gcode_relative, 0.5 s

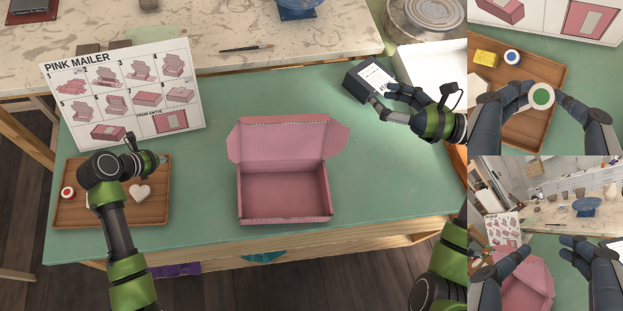R 650 -295 1219, 82 49 -30, 45 -87 -20, 40, tips 0 -29 145, 12 28 147, -12 28 147. L 677 286 970, 40 7 -91, 17 -99 0, 24, tips 0 17 143, 12 -22 146, -12 -26 145. Base. Camera 256 68 1828, 44 -3 -90, -12 -99 -3

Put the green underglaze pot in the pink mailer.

T1 G91 G1 X0.0 Y-0.4 Z-0.1 A0.0 B0.0 C0.0 S39.9
T2 G91 G1 X-64.3 Y-122.2 Z10.9 A-0.1 B0.0 C-9.7 S9.5
T2 M100 (thumb) 0.0 -4.6 -3.2
T2 M100 (index) 0.0 4.2 -2.0
T2 M100 (middle) 0.0 3.1 -0.8
